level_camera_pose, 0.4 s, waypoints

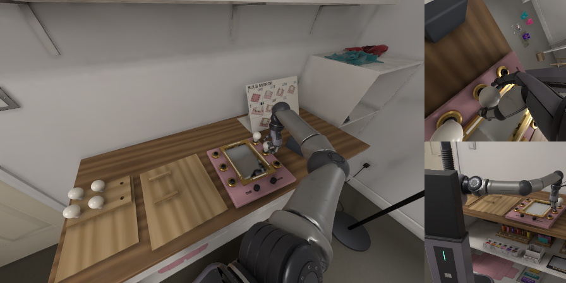R 287 511 520, -27 88 38, 38 46 -80, 50, tips 13 8 105, 21 71 106, 6 70 105, -9 34 52. Base. Head -40 43. Camera 600, 0 68 73, 100 0 0
R572628380473588538538546420050t500500500i500500500m500500500r500500500 B500500500 E500500

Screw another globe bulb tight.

R572628381452588503586547480049i500501500r500500502 B500499500
